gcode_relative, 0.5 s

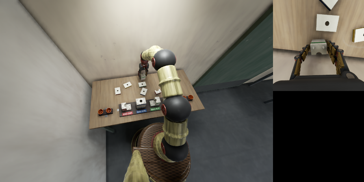R 726 153 885, 0 0 -100, -38 93 0, 71. Camera 48 197 1722, 49 2 -87, 5 -100 0

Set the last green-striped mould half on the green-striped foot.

G91 G1 X-0.3 Y-0.2 Z0.1 A0.0 B0.0 C0.0 S49.6
